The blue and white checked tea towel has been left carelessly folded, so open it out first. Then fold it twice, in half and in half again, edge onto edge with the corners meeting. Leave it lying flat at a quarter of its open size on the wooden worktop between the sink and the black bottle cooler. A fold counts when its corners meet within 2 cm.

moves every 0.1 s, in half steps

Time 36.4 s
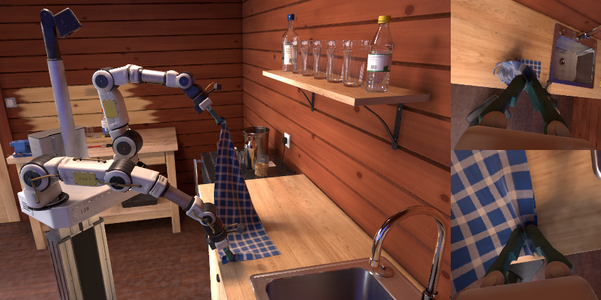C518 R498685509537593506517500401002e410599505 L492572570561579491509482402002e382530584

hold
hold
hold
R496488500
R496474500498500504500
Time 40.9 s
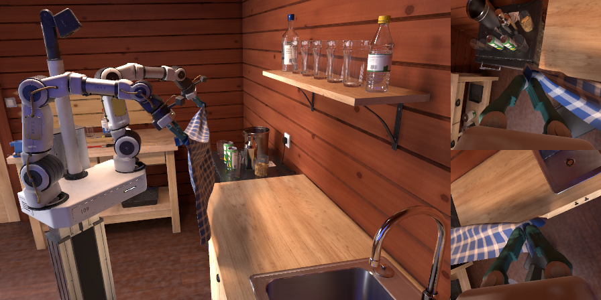C518 R462573520560580504498507400002e353529512 L468571657544579543506545411002e383530586

hold
hold
hold
hold
hold
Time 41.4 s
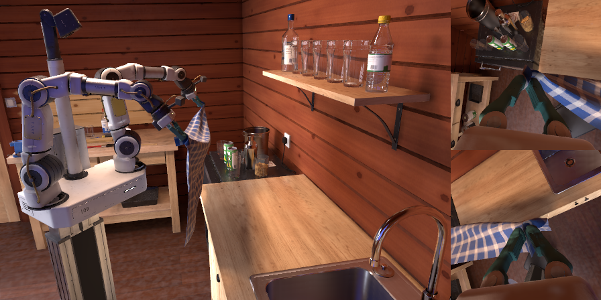C518 R462573520560580504498507400002e353529512 L468571657544579543506545411002e383530586

hold
hold
hold
hold
hold
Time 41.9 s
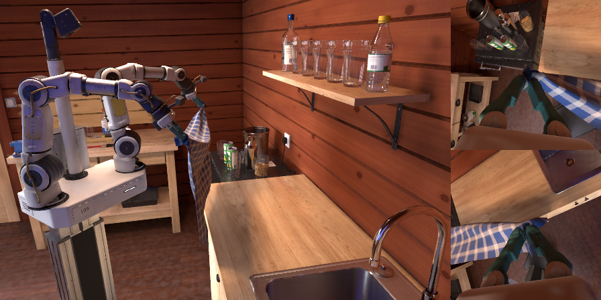C518 R462573520560580504498507400002e353529512 L468571657544579543506545411002e383530586

hold
hold
hold
hold
hold
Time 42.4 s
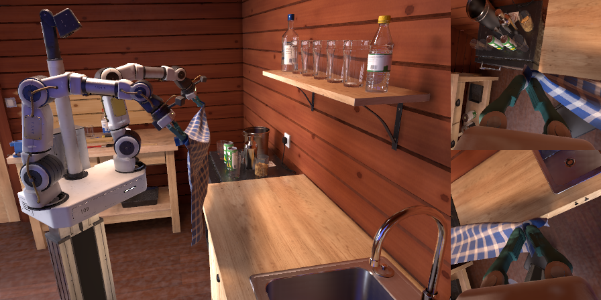C518 R462573520560580504498507400002e353529512 L468571657544579543506545411002e383530586

hold
hold
hold
hold
hold
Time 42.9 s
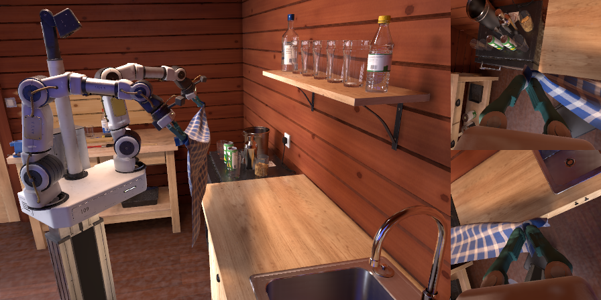C518 R462573520560580504498507400002e353529512 L468571657544579543506545411002e383530586

hold
hold
hold
hold
hold
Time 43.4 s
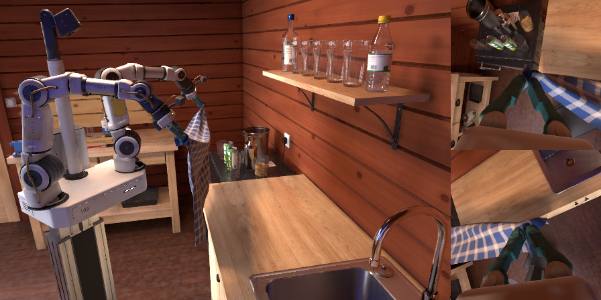C518 R462573520560580504498507400002e353529512 L468571657544579543506545411002e383530586

hold
hold
hold
hold
hold
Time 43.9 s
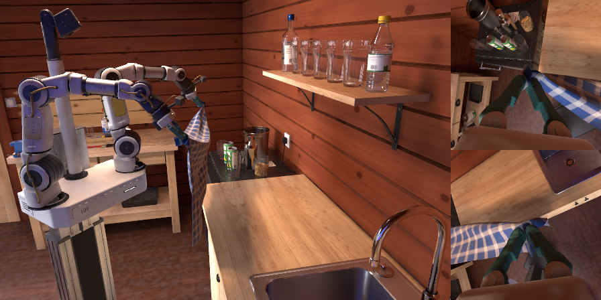C518 R462573520560580504498507400002e353529512 L468571657544579543506545411002e383530586

hold
hold
hold
hold
hold
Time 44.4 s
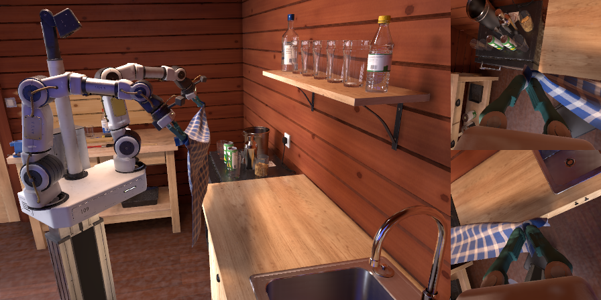C518 R462573520560580504498507400002e353529512 L468571657544579543506545411002e383530586

hold
hold
hold
hold
hold
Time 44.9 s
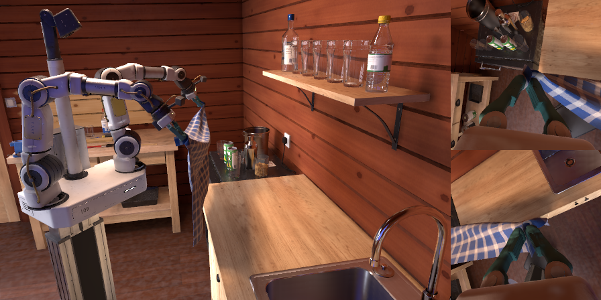C518 R462573520560580504498507400002e353529512 L468571657544579543506545411002e383530586

hold
hold
hold
hold
hold
hold
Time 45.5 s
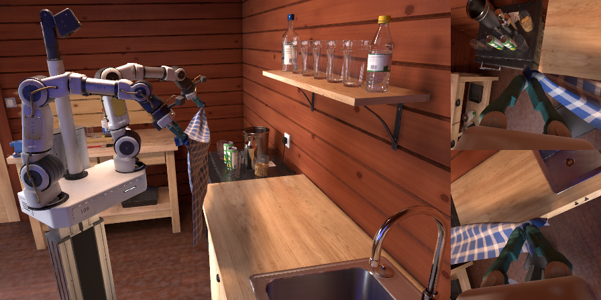C518 R462573520560580504498507400002e353529512 L468571657544579543506545411002e383530586

hold
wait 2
R564484494499500492500 L564484492497500492500
R622470491499500486500 L622474489495502486500
R632478490499500486500 L633480488495504488500
R582492493499500490500 L584492493497504492500
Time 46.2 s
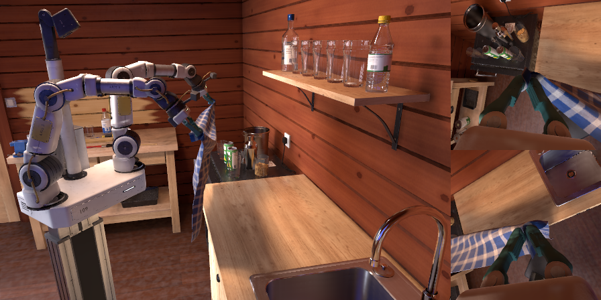C518 R479570520564577504498507400002e368533511 L485568656549577540508542410002e397529588

R460494500501500494500 L460492500504500500500
R350486505502500498500 L350488505513496507500
R326482507502500498500 L336482506513494507500
R390486506502500498500 L410484502e462504477
R544494498501500492500 L550494498496500498500e556492499
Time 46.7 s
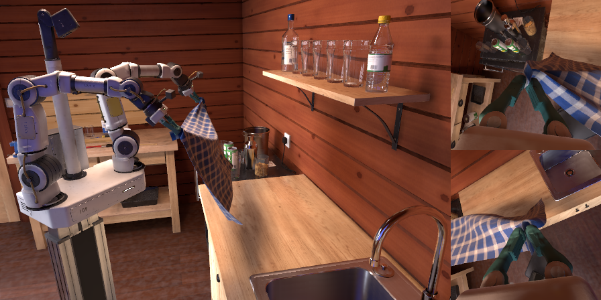C518 R456567520568573505498508400002e346529512 L464565656547575546509548412002e381530585

R682502490498500482500 L668504493489506491500
R766518485497502464500 L750516488486510483500
R778528486497502448500 L770524486488510479500
R726528488499502438500 L726526486490508479500
R668522487500502434500 L668522487494506478500
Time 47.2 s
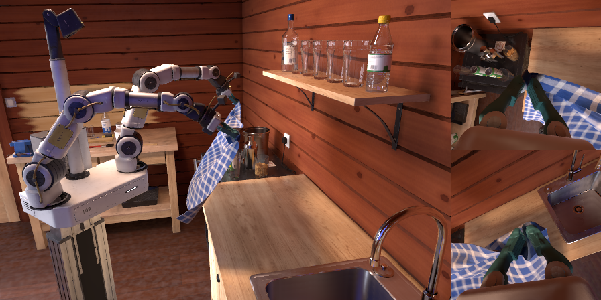C518 R506571519583556504500507400002e387545510 L512570655555575536508538408002e421534592

R630518489500502434500 L630516491496506480500
R614518492500502434500 L614516492497504484500
R588522494500502432500 L590518494497504490500
R556546501498500436500 L560544497496502498500
R520642502499500470500 L524640500489500517500
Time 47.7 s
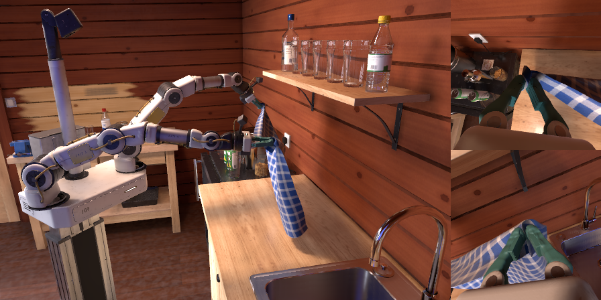C518 R537579517600502503503508400002e406572514 L543577653564571530508533406002e441549599

R492746503499500512500 L496744502483500536500
R470808501500500546500 L472806502480500546500
R452794502500500564500 L452792502480500546500
R430722502500500574500 L428722502482498542500
R408650504499500578500 L410648502485498537500
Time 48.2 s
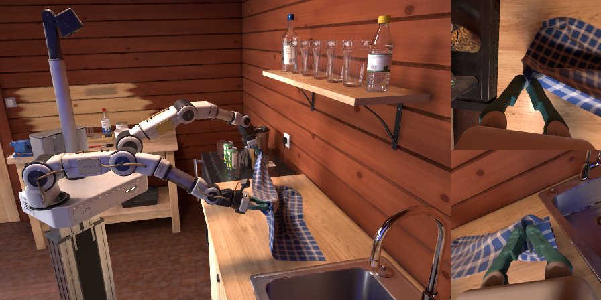C518 R531643517594535503500507400002e410590516 L537641654535592518500519402002e453569606

R392600507499498576500 L394600503487500531500
R382590508500498574500 L384592504488500527500
R382590508500498572500 L382596506490500523500
R384592508500498570500 L384598506494500519500
R388590506500500564500 L388596506493500517500
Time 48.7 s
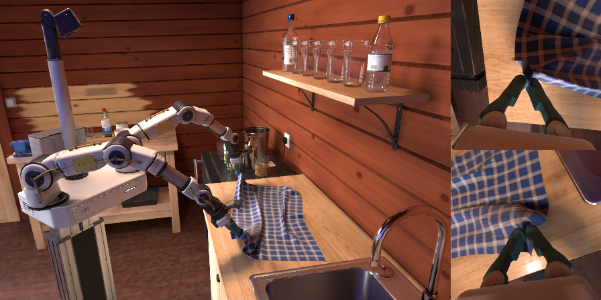C518 R504667519557582503497505400002e409581511 L510666655515598509497510401002e451570610

R392582505499500560500 L392588503493500515500
R406564504499500552500 L406570504493500513500
R426544504500500542500 L426550502495500508500
R458522502500500526500 L458526502
R482506500
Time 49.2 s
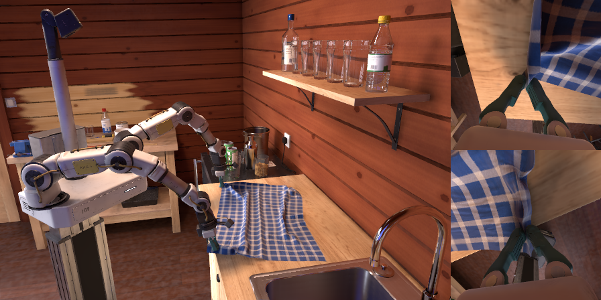C518 R484683520521598502496503400002e410586511 L490682656506600504496505400002e449572616

L496498500500500502500
hold
hold
hold
hold
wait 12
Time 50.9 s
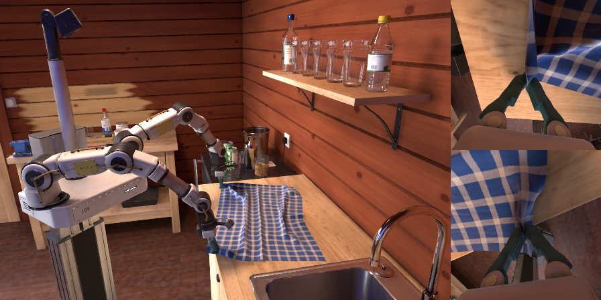C518 R484683519520598502496503400002e410586511 L490682656505600504496505400002e450572616

R494498499 L492498499
R490498499498500502500 L486498499
R484500499498498504500 L474498502498498502500
R478500500499498506500 L466500503
R474502500499498508500 L456500504496498502500
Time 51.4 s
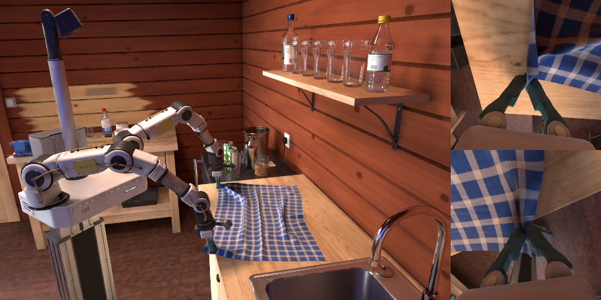C518 R482683519518598501497502400002e410585511 L486683656504600504497504400002e448571617

R470502501499498510500 L450500502496498502500
R468502499499498512500 L446500505496498504500
R468500499499498512500 L448502503496498504500
R472500498499498510500 L452502502496498504500
R476500500499498508500 L458500502
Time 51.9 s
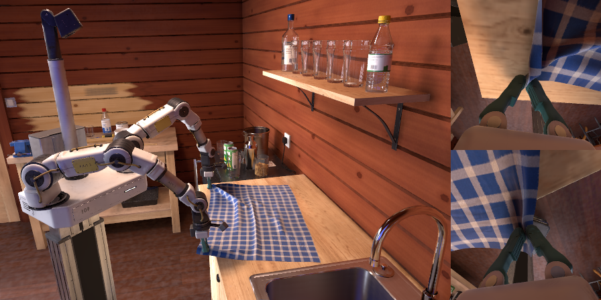C518 R475684519509600500498500400002e409583511 L475683657501600501498501400002e445568620

R480502500501500506500 L468498503498498502500
R486500501501500506500 L478498502
hold
R496498500
hold
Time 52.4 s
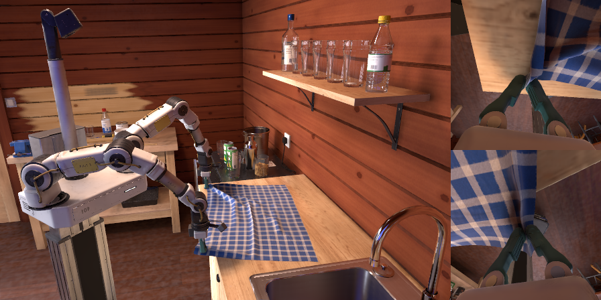C518 R473684519505600500499500400002e409583511 L470683657500600500499500400002e443567621

hold
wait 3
L492502503
L488506505500498500523
L488506505
hold
